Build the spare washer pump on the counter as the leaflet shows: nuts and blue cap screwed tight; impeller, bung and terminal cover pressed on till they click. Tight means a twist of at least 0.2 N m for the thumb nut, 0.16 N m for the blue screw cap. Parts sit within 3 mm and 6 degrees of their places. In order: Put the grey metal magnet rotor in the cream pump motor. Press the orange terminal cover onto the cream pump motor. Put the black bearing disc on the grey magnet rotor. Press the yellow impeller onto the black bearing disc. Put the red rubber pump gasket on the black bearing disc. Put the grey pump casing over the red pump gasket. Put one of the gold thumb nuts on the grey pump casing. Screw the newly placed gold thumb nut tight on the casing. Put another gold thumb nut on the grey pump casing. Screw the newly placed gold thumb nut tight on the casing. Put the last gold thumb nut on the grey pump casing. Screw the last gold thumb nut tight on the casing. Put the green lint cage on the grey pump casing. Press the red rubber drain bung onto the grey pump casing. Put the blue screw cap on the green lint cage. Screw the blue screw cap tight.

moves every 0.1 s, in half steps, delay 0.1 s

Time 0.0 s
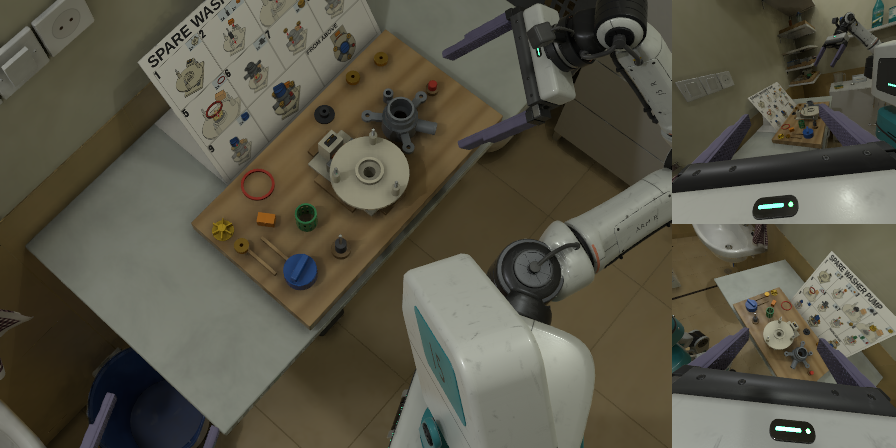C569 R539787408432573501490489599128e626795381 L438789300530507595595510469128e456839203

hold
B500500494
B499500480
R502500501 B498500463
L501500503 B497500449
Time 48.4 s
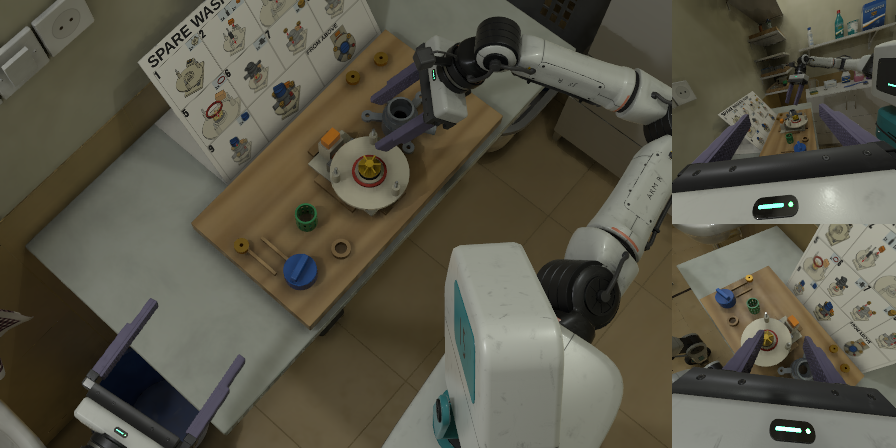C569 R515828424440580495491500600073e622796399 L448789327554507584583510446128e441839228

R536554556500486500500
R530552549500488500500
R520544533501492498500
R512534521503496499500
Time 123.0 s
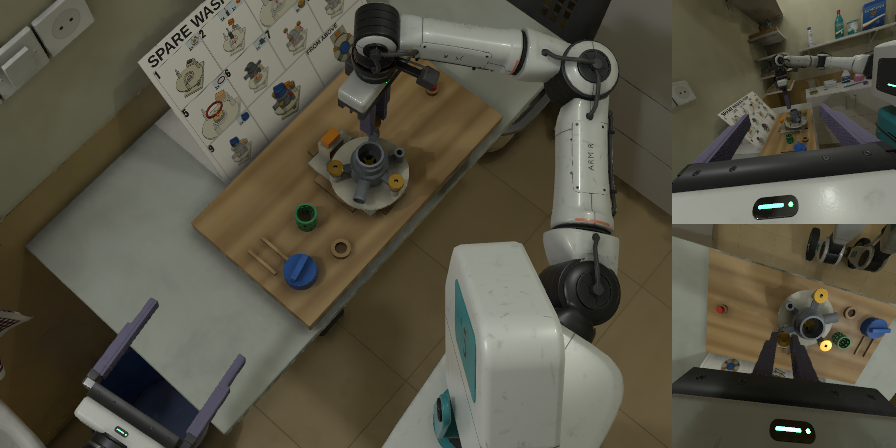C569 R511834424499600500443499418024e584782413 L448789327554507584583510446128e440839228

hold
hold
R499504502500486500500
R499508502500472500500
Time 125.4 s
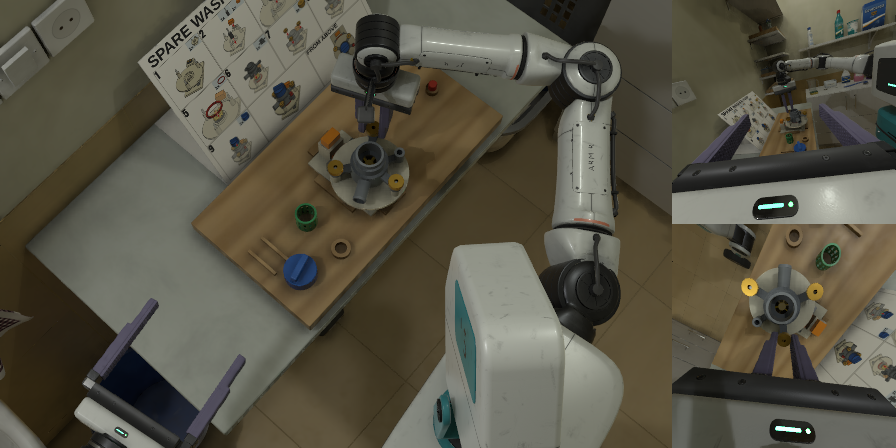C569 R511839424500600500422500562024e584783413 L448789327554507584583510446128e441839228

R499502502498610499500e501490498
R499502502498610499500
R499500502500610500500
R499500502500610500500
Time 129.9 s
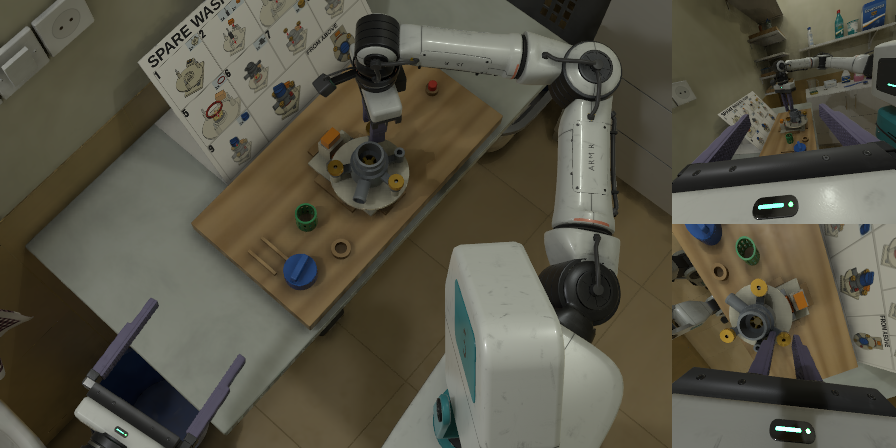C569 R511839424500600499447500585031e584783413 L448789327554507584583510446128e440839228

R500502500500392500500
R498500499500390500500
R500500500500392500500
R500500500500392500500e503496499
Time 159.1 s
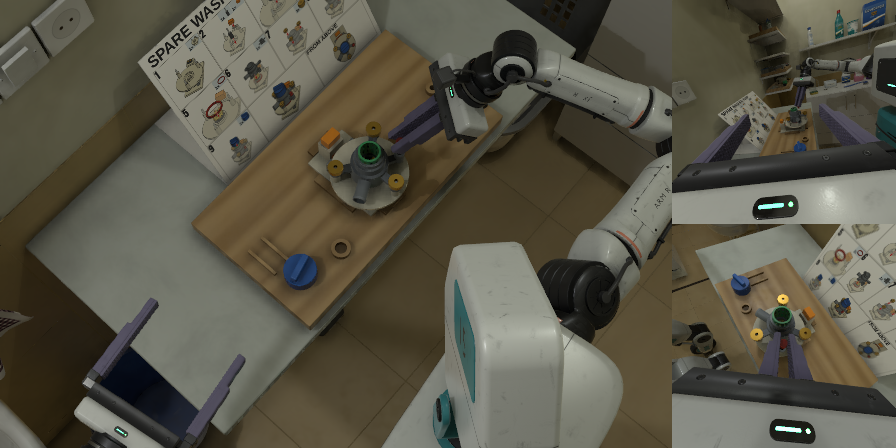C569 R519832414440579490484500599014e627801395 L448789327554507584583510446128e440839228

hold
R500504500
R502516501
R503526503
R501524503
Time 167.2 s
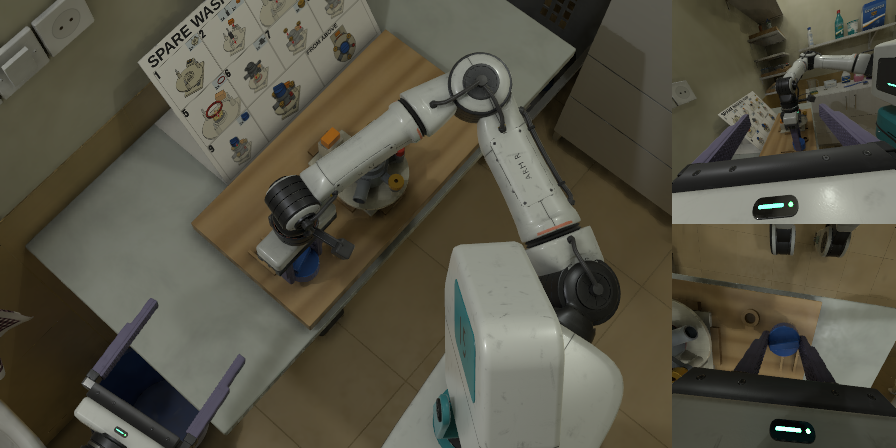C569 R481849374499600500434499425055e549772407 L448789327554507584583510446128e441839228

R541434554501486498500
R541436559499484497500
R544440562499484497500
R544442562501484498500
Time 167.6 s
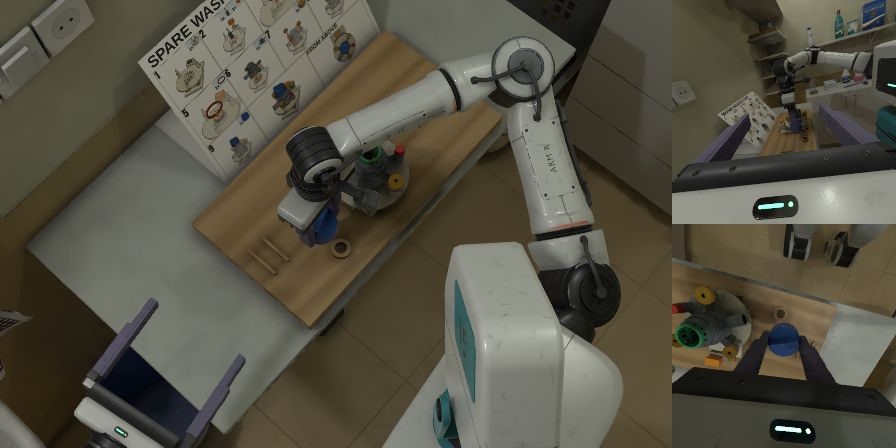C569 R491835387499600499443499418055e563769410 L448789327554507584583510446128e440839228

R546442563503482499500e556490503
R548446564501484498500e552492502
R547452566501486498500e549500503
R545470565501488498500e547508504
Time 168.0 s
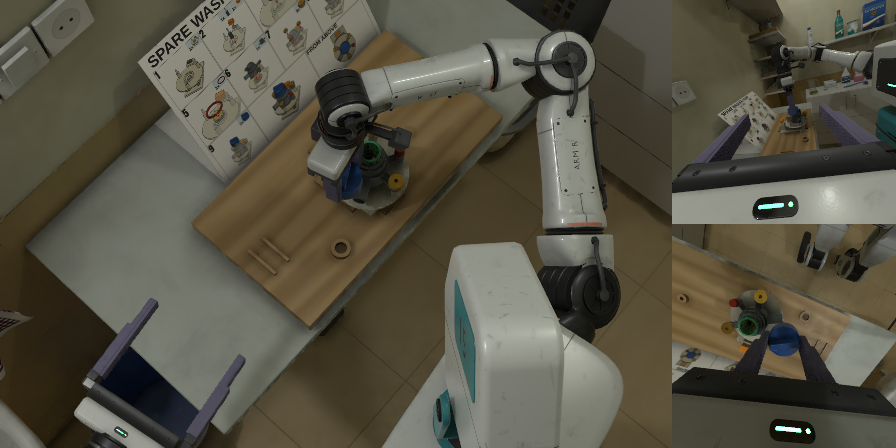C569 R500824399499600499453499412055e575769410 L448789327554507584583510446128e440839228

R541488559501490498500e538514504
R527512541501494498500e527514504
R513528519501496498500
R504520506
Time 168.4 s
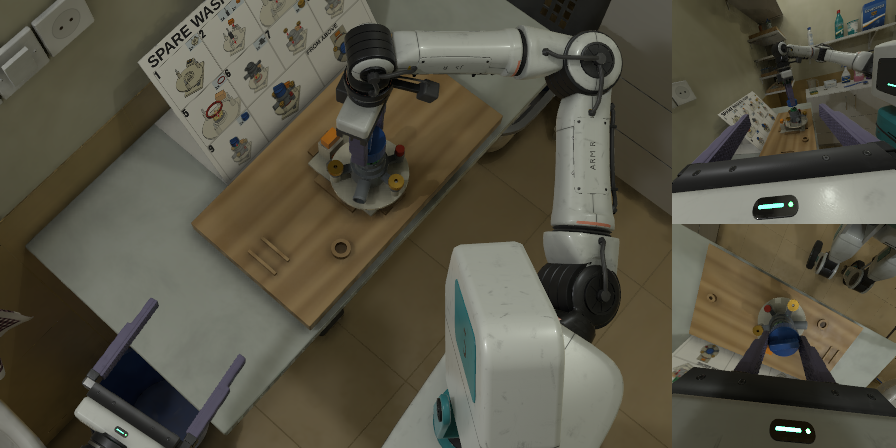C569 R508823410500600499458499409055e582772411 L448789327554507584583510446128e441839228

hold
hold
R498510499501488503500
R498518499501474503500
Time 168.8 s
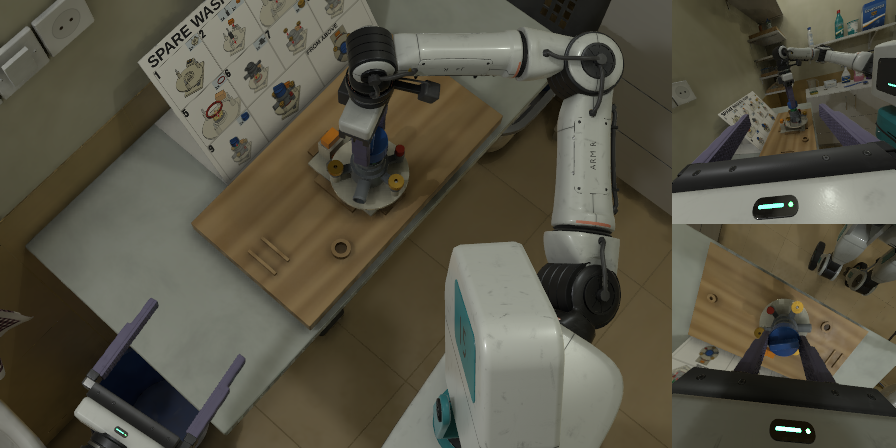C569 R508825410500600500460500408055e582772411 L448789327554507584583510446128e441839228

R498520499501470503500
R498520499501472503500
R500520500499482502500
R500520500
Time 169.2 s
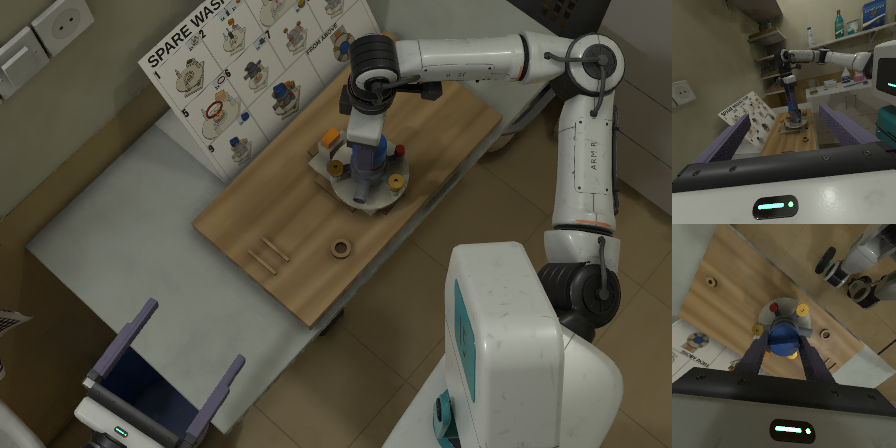C569 R508830410498600500481500402055e583775412 L448789327554507584583510446128e441839228

R500512500
hold
hold
R500504500499546502500
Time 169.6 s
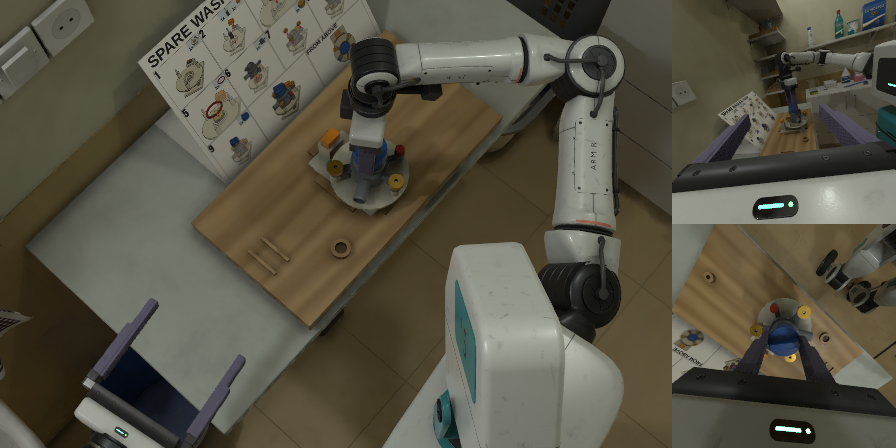C569 R508831410499600500482500402055e583775412 L448789327554507584583510446128e441839228

R500504500499592502500e503494497
R498504499497608501500
R498504499497610501500
R498504499497610501500e501492498
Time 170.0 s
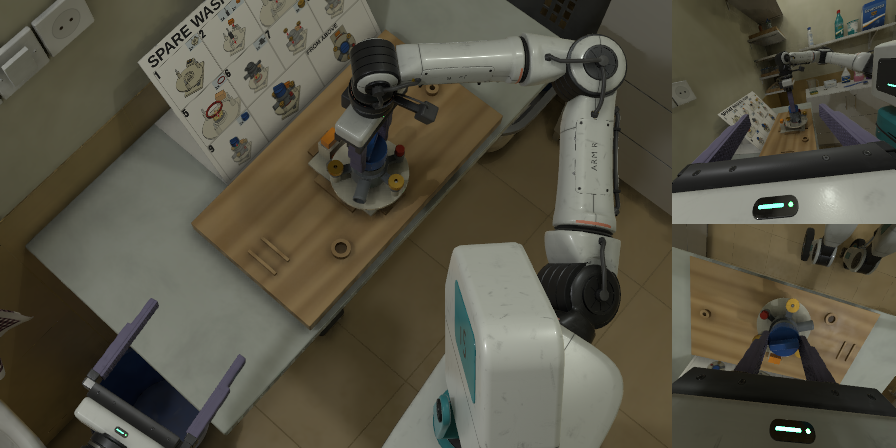C569 R508832410499600501426499433055e584774412 L448789327554507584583510446128e440839228

R498504499497610501500
R498504499497610503500
R496504498497610503500e503494497
R496504498497610503500
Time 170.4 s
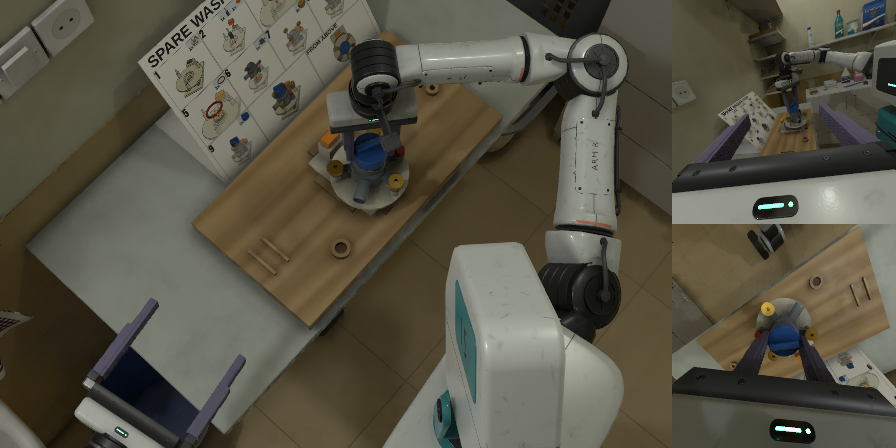C569 R509832410499600501400499510055e584772411 L448789327554507584583510446128e440839228

R496504498497610503500
R496504498497610503500e503492497
R496502498497610503500
R494502499497608503500
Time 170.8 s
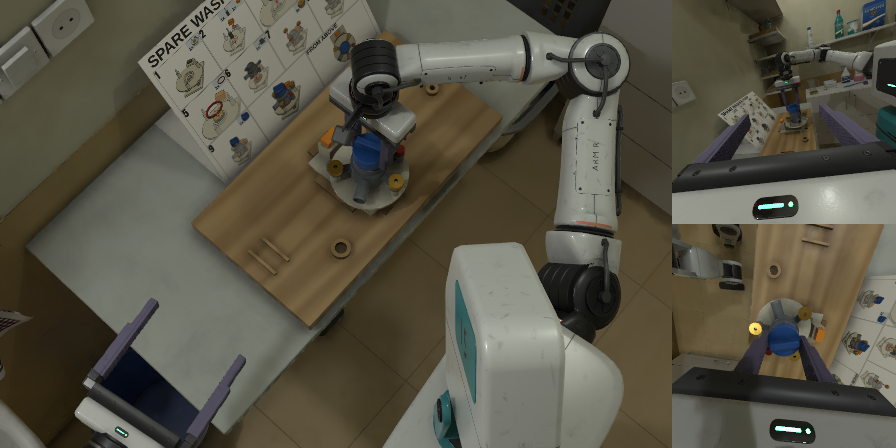C569 R509832410499600501440499580055e584771410 L448789327554507584583510446128e440839228

R494502499497608503500
R494502499497610503500e502490496
R494502499497610503500
R493502501497610503500
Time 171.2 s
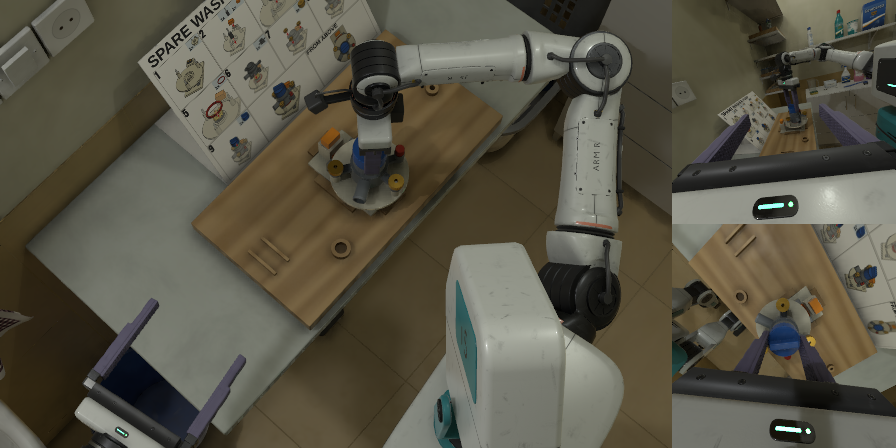C569 R509832410499600501518499598055e584769410 L448789327554507584583510446128e440839228

R495502502497610503500e503490497
R495502502496610505500
R495502502496610505500
R495502502496610505500e504492495
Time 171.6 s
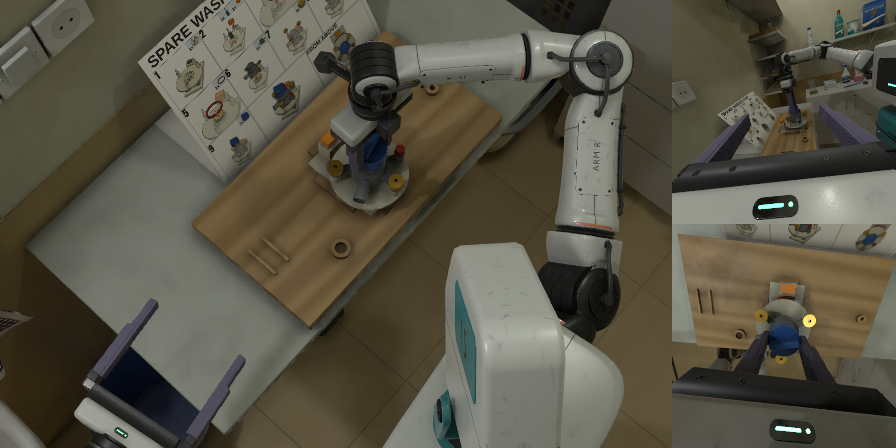C569 R509832410500600501590500544055e584767409 L448789327554507584583510446128e441839228

R495502502498610505500
R495502502498612504500
R497502503498612504500
R497502503498610504500e505506502
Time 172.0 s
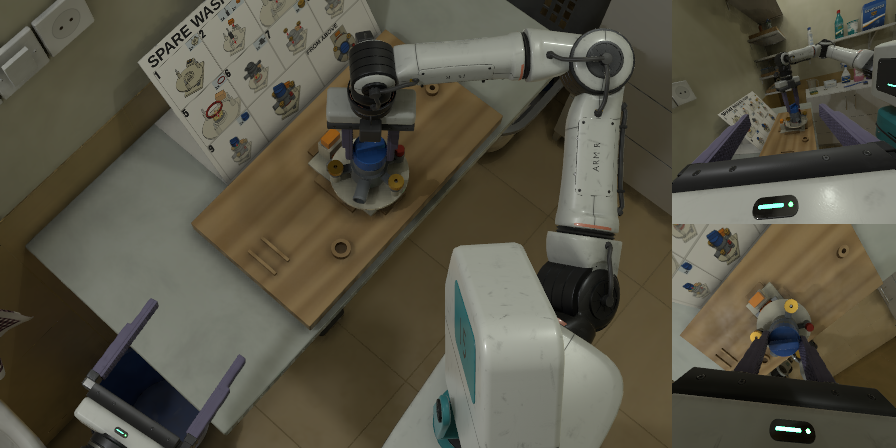C569 R508832410500600500593500462055e584765408 L448789327554507584583510446128e440839228

R497502503498608504500
R497502503498610504500
R498502504499602502500
R499502502499564502500
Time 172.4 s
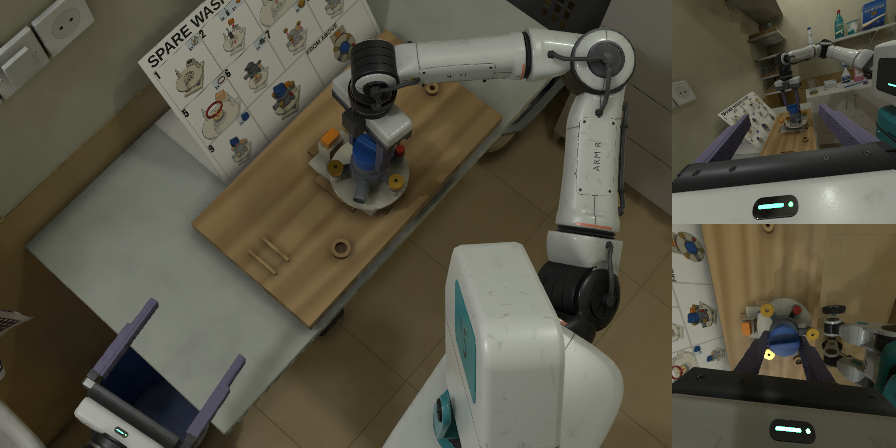C569 R508832410499600500545500411055e584765408 L448789327554507584583510446128e441839228

hold
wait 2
R499502502500500500511
hold
hold
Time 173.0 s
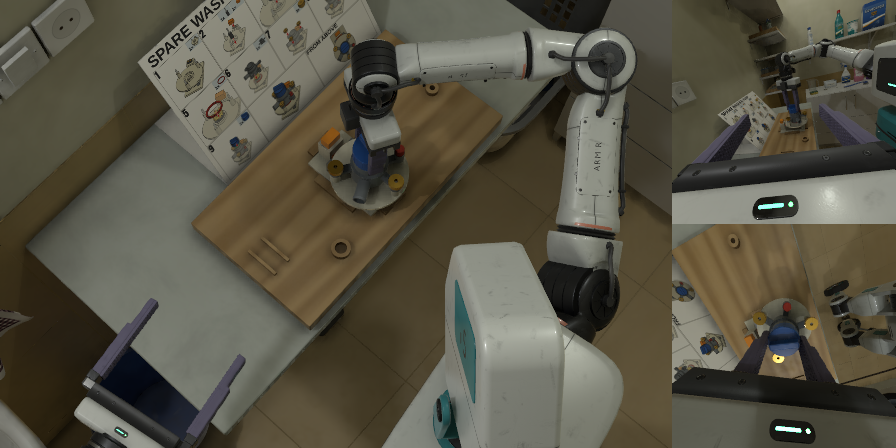C569 R508832410499600500528500404055e584765408 L448789327554507584583510446128e441839228

hold
hold
hold
R500500500502476501500
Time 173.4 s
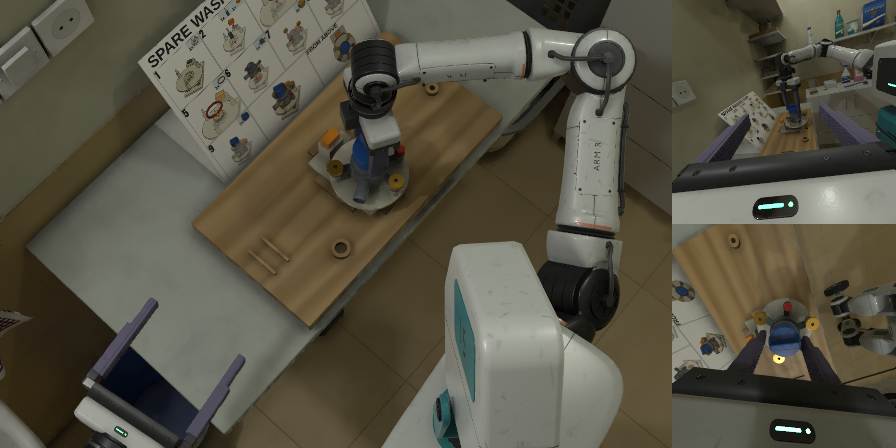C569 R508832410498600500528500404066e584765408 L448789327554507584583510446128e441839228

R500500500502432501500e502502501
R500500500502402501500
R498498499502394501500
R500500500503392499500
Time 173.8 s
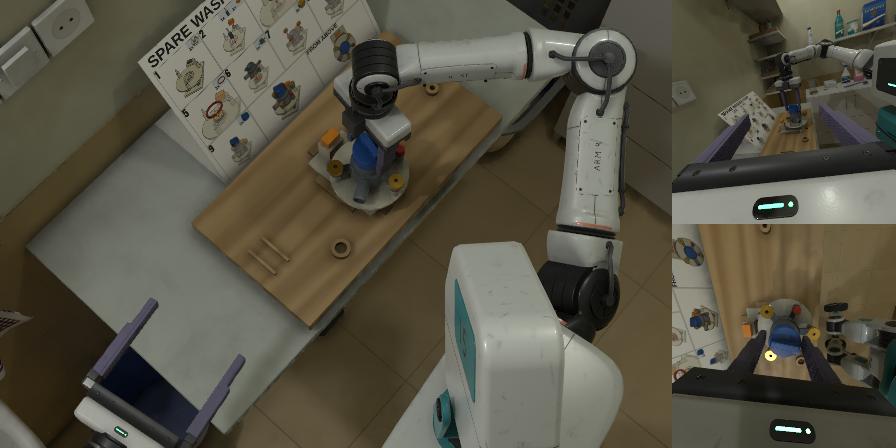C569 R508832410498600500574502433066e585767409 L448789327554507584583510446128e441839228

R500500500503392499500e499506502
R500500500502392501500
R500500500502392501500
R500500500503392499500
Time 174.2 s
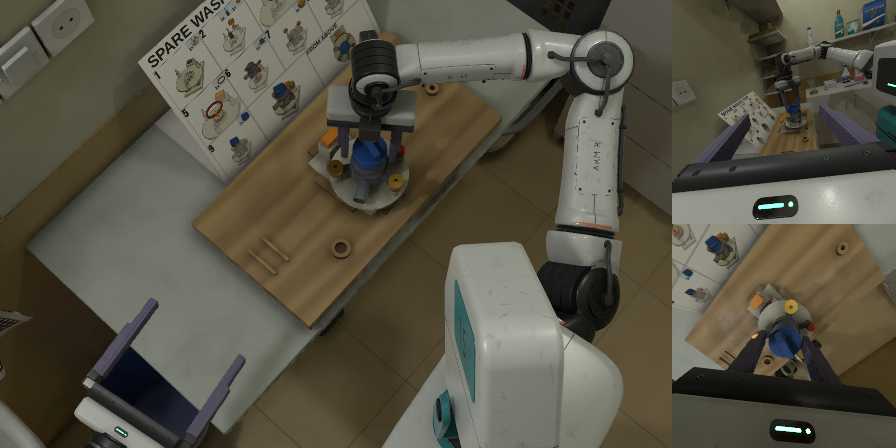C569 R508832410498600500600502509066e584769410 L448789327554507584583510446128e440839228

R500500500503392499500e499504502
R500500500502394501500
R500500500502394501500
R500502500502392501500e499506502
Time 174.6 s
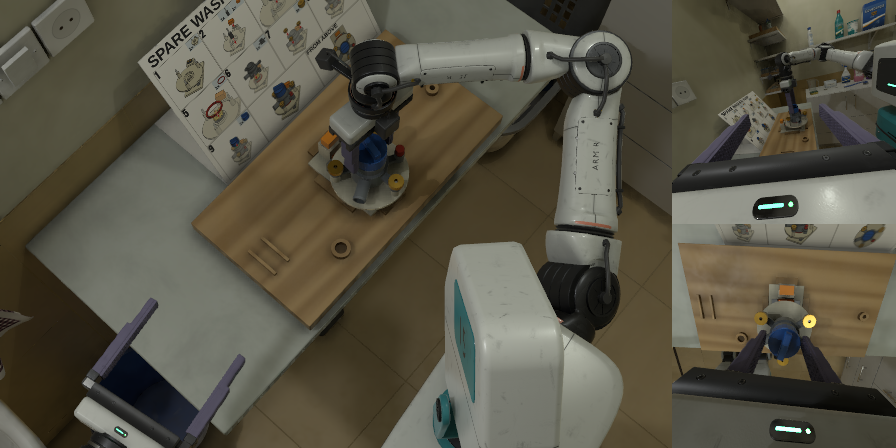C569 R508832410498600500561501579066e584771410 L448789327554507584583510446128e440839228

R500500500502392501500
R500498500502392501500
R500500500503392499500
R500502500503392499500e497504501
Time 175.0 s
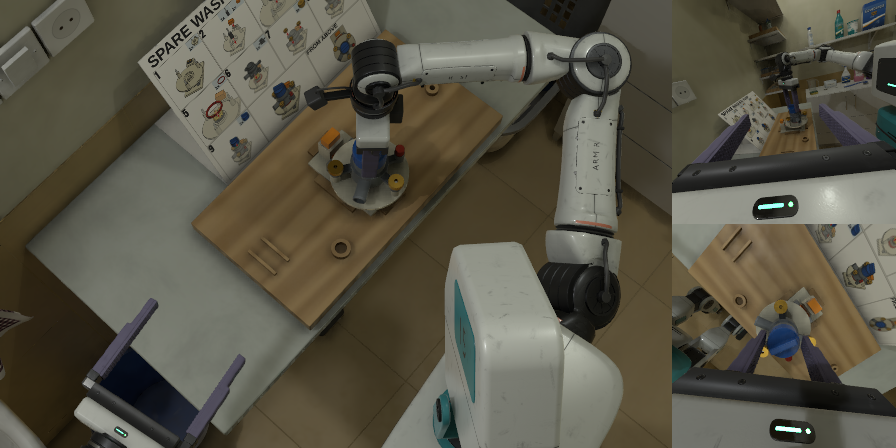C569 R508832410498600500472499596066e584773411 L448789327554507584583510446128e440839228

R500500500503392499500
R500498500502392501500
R500500500502394501500
R500502500503394499500e499504502
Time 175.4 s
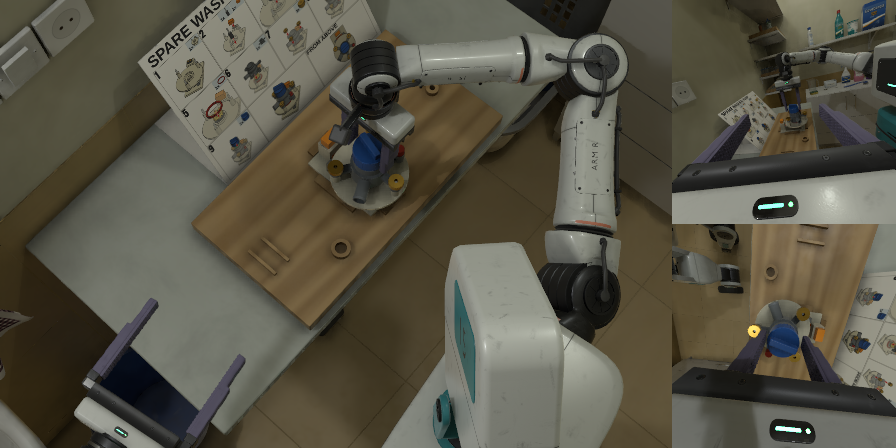C569 R508832410498600500415498553066e584774412 L448789327554507584583510446128e440839228

R500502500503392499500
R500500500503392499500
R500500500503392499500e500500500
R500500500502392501500
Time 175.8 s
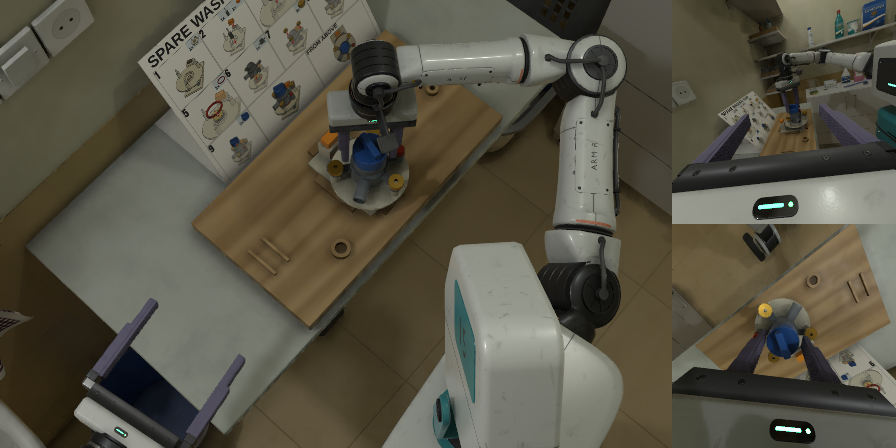C569 R508833410498600500404498474066e584775412 L448789327554507584583510446128e441839228

R500498500502392501500
R500500500503392499500
R500500500503392499500
R500500500503418499500e496500500
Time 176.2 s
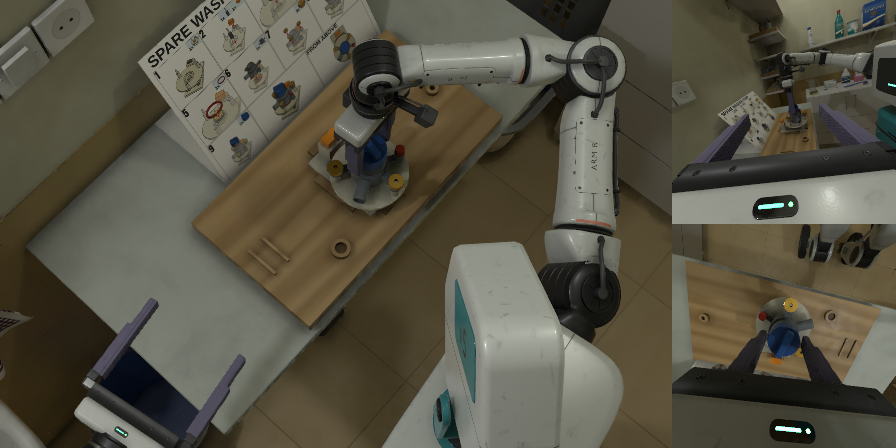C569 R508832410498600500455499411066e584777412 L448789327554507584583510446128e441839228

R500500500500462500500
hold
hold
R500502500501500498460
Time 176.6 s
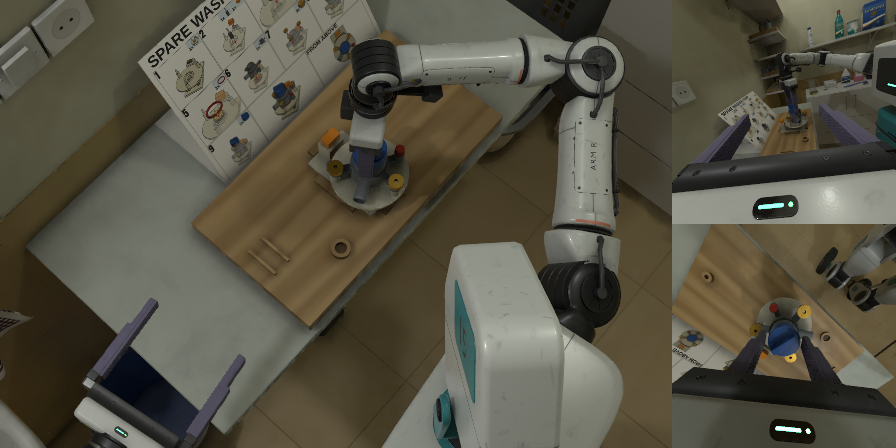C569 R508832410498600500481499402066e584777412 L448789327554507584583510446128e440839228

R500502500501500498460
R500500500500500500460
R500500500500500500460
R500500500500500500490
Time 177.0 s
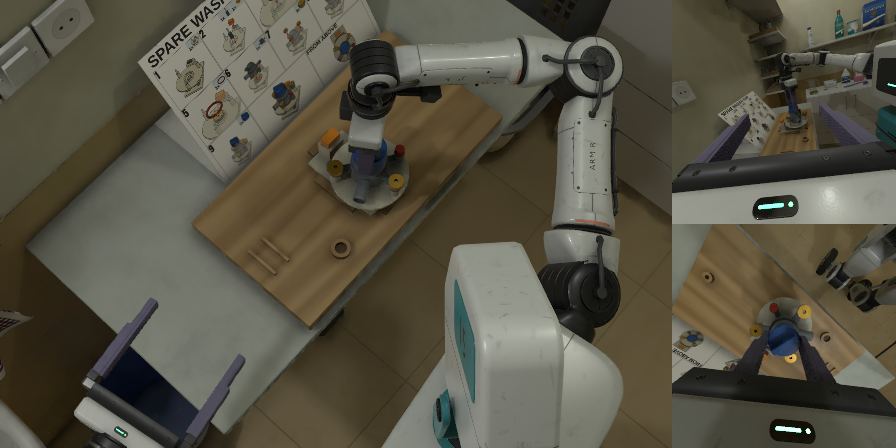C569 R508833410499600500481500402055e583777412 L448789327554507584583510446128e440839228

R500500500499500502490
R500500500500526500490
R500500500500570500500
R500500500497600501500e503490497
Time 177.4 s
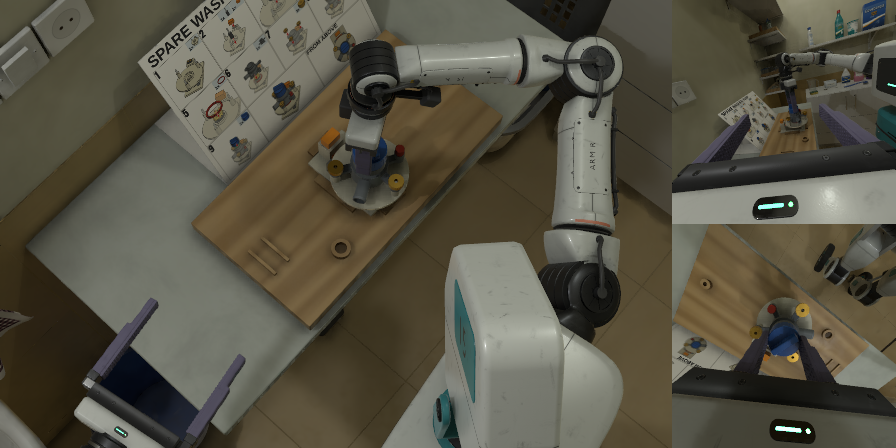C569 R508833410498600500448500415055e583777412 L448789327554507584583510446128e441839228

R501500498497608501500
R501500498497608501500
R499500497496608500500
R499500497495608502500
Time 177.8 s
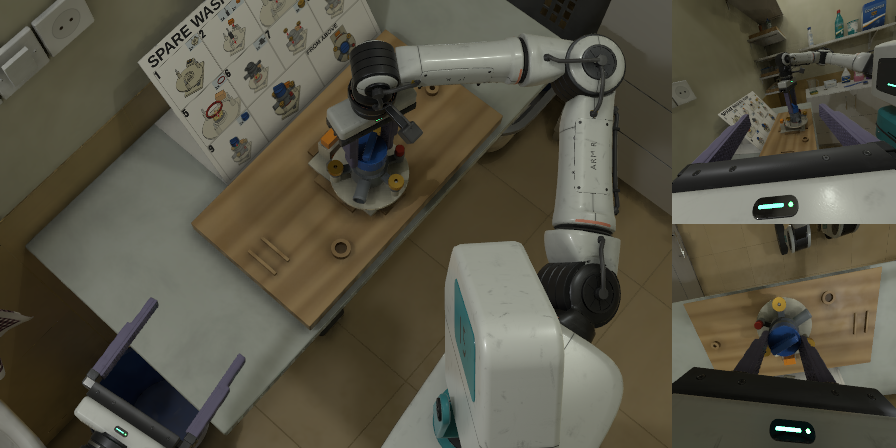C569 R508833410499600501402499481055e583775412 L448789327554507584583510446128e440839228

R497500497497608503500e503492497
R497500497497610503500
R495500496497610503500
R495500496497608503500e503490497
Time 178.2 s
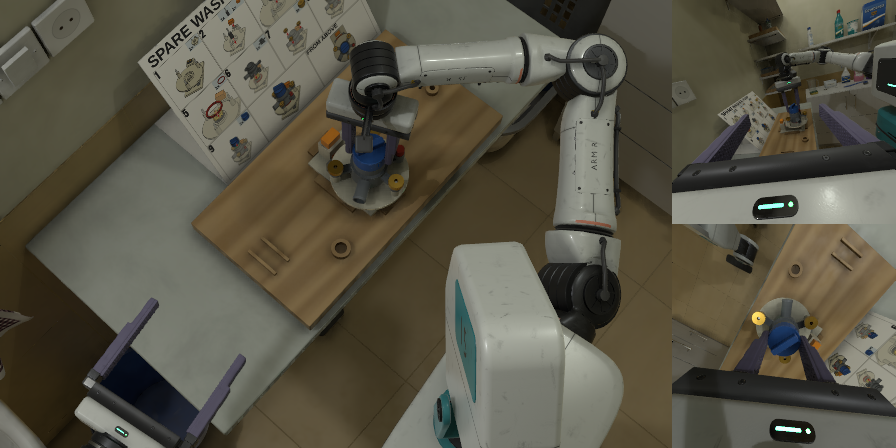C569 R509833410500600501415499552055e584774411 L448789327554507584583510446128e440839228

R495500498496608505500
R495500498496608505500
R492500498497608503500
R492500498497608503500e501494498
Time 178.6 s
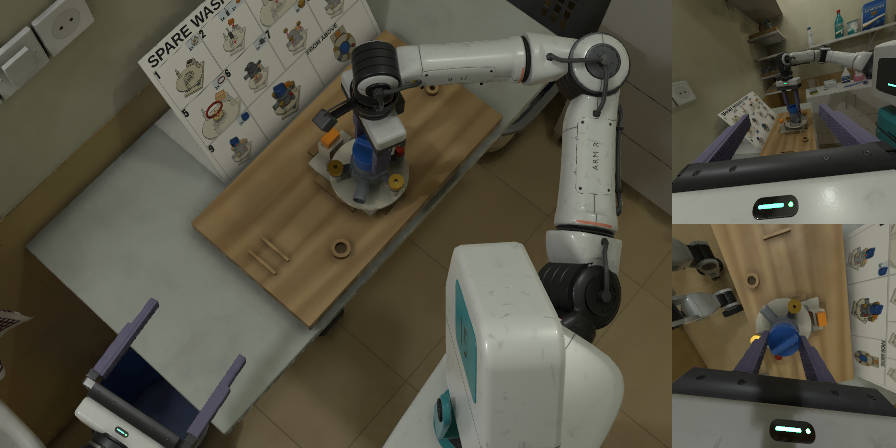C569 R509833410499600501481499598055e584772411 L448789327554507584583510446128e440839228

R493500501497610503500e502490496
R493500501497610503500
R493500501497610503500
R492500503497608503500e502488496
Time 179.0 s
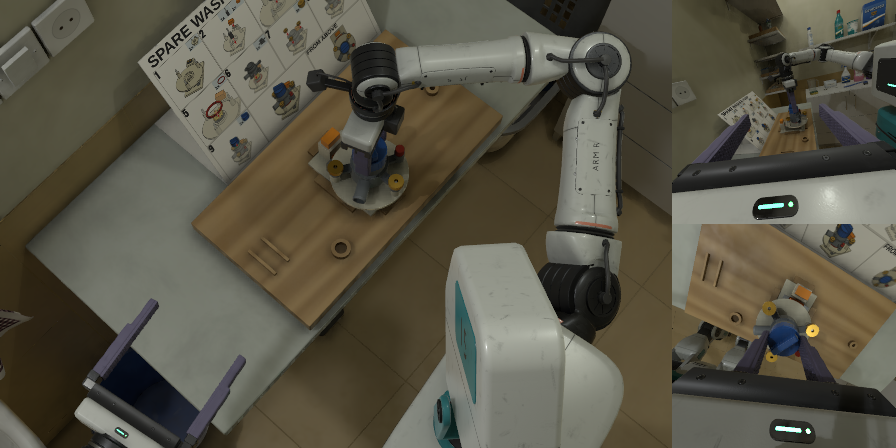C569 R509833409500600501560500580055e584771410 L448789327554507584583510446128e440839228

R492500503497608503500
R494500504498610505500
R494500504498610505500
R494500504498610504500
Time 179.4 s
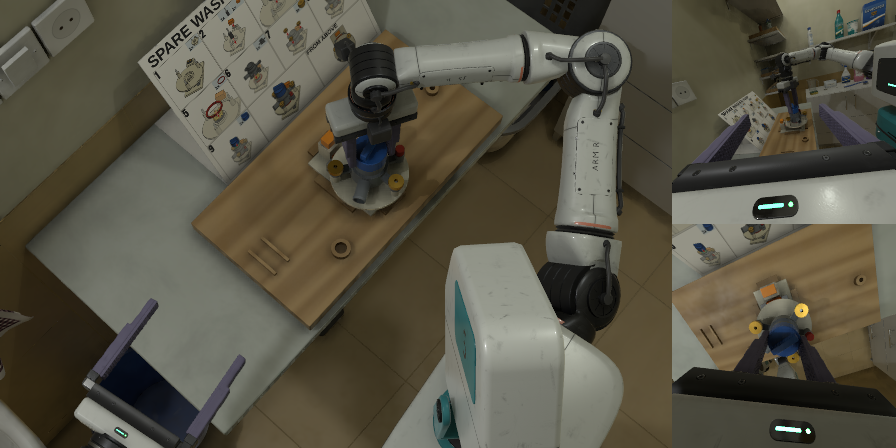C569 R509833409500600500600500499055e584768410 L448789327554507584583510446128e440839228

R496500505498610504500e504490495
R496500505498608504500
R498500505498608504500
R498500504498610504500e506490496
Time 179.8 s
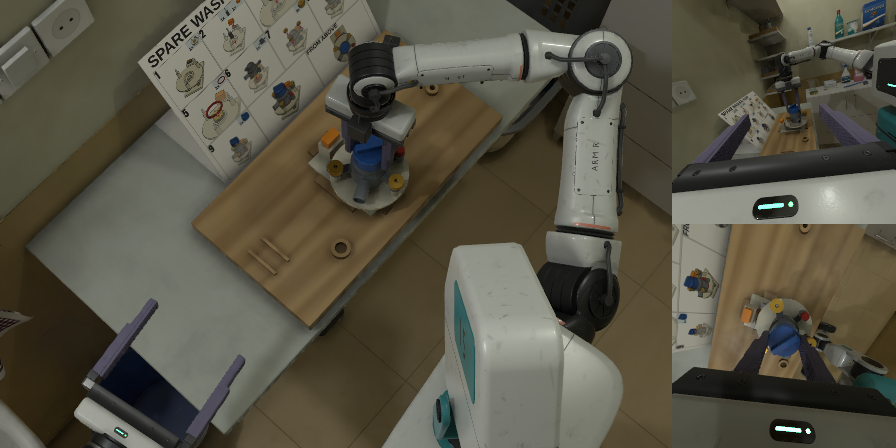C569 R508833410499600499566500425055e584766409 L448789327554507584583510446128e440839228

R498500504498610504500
R498500504501584503500
R499500502501540503500
hold
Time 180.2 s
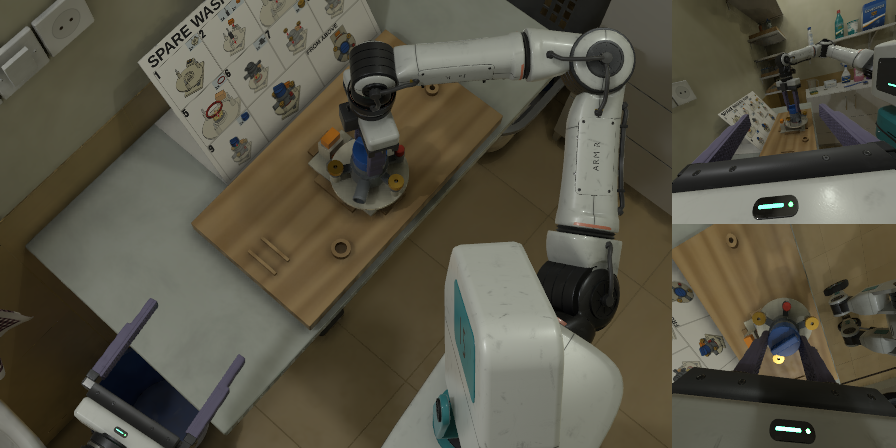C569 R508833410498600500522500403055e584765408 L448789327554507584583510446128e441839228

hold
R501500503502500501510
hold
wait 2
R500500500500492500500
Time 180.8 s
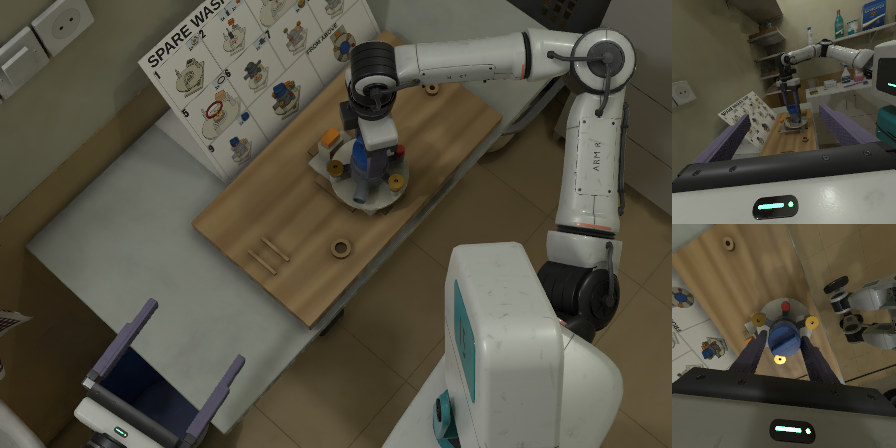C569 R508833410498600500522500403065e584765408 L448789327554507584583510446128e441839228

R498500499500454500500
R500500500502414501500e501508503
R500500500502398501500
R500498500502394501500
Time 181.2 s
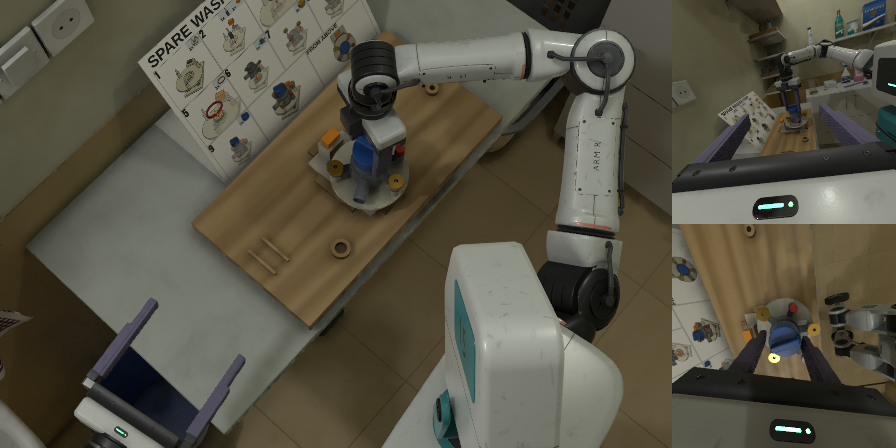C569 R508833410498600500562501422065e584766409 L448789327554507584583510446128e441839228

R500500500503394499500e499506502
R500500500503394499500
R500500500502394501500
R500500500502402501500
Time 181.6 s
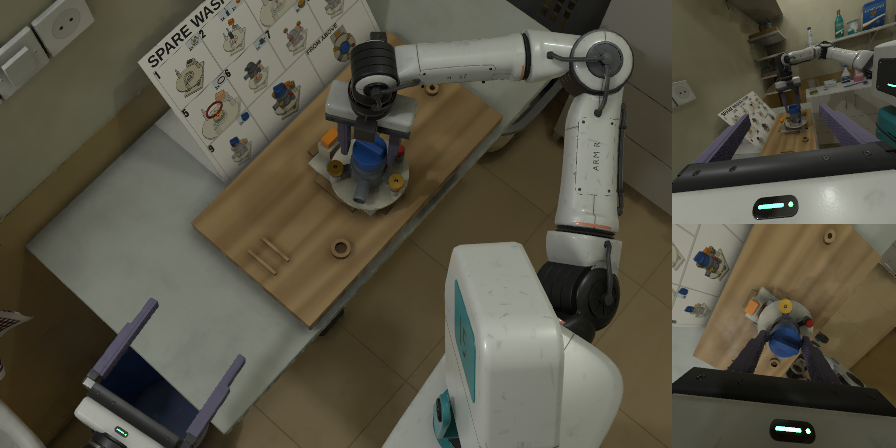C569 R508833410498600500600502492065e584769410 L448789327554507584583510446128e440839228

R500500500502440501500
R500500500500480500500
R500500500
R500500500500500500460
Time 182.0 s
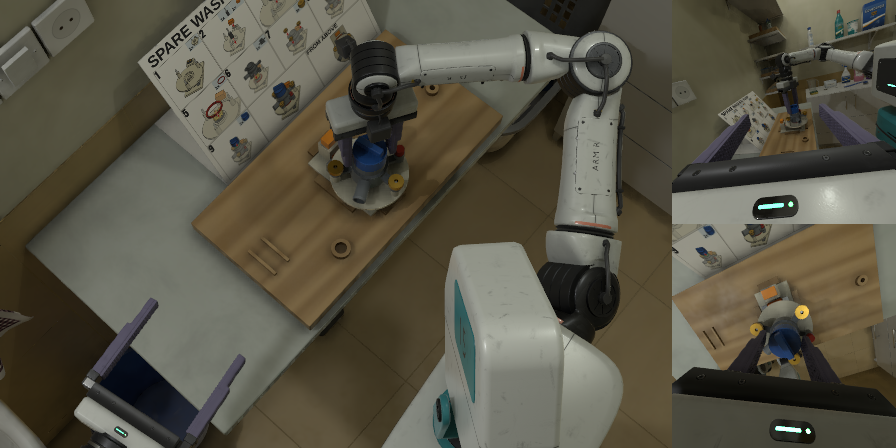C569 R508833410498600500596502529065e584770410 L448789327554507584583510446128e440839228

R500500500500500500460
R500500500500500500460
R498500499499500502460
R498500499500508500490e501492498
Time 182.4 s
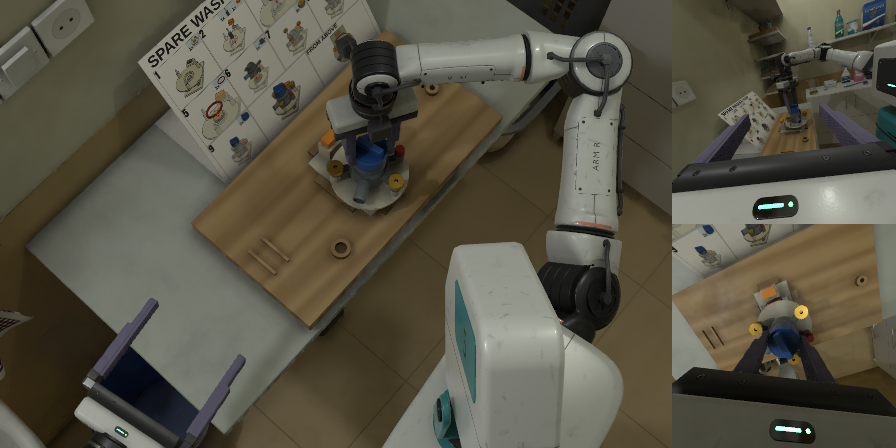C569 R508833410498600500596502529055e584770410 L448789327554507584583510446128e440839228

R498500499500540500490e502488496
R498500499499574502490
R496500498499590502500
R496500498497592501500
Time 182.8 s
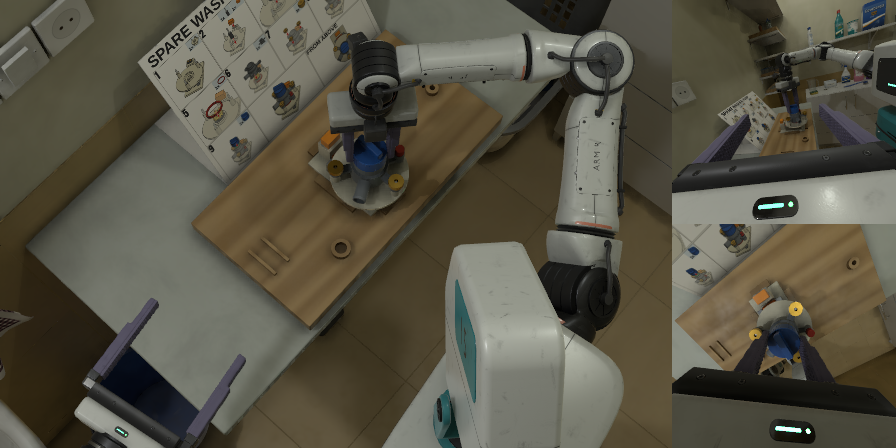C569 R508833410499600500598502482055e584768409 L448789327554507584583510446128e441839228

R496500498497592501500e502490496
R496500498497594501500
R496500498497596501500
R497500503497594501490
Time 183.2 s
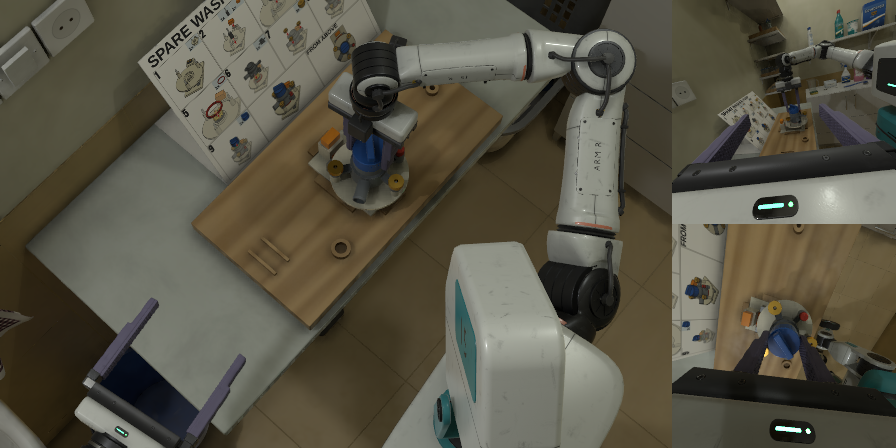C569 R508833410499600500566501425055e584766409 L448789327554507584583510446128e441839228

R497500503499560502490
R498500504501528503460
R499500502499512502490
R499500502499508502490
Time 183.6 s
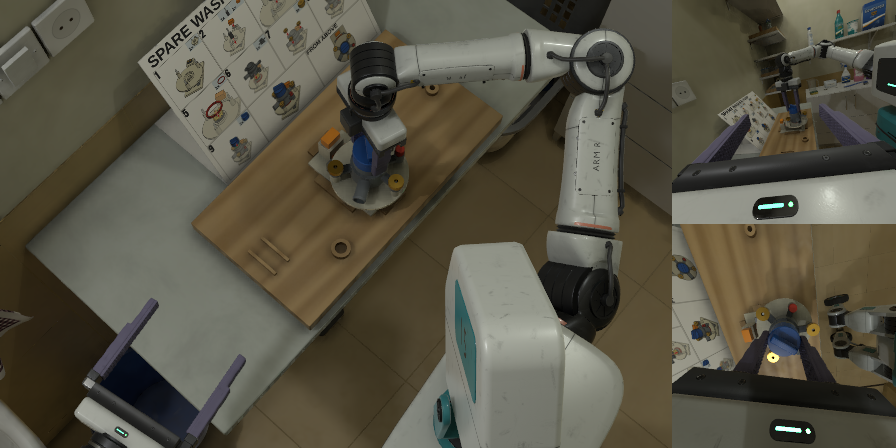C569 R508833410498600500546501411055e584766409 L448789327554507584583510446128e441839228

R499500502500508500490
hold
hold
hold
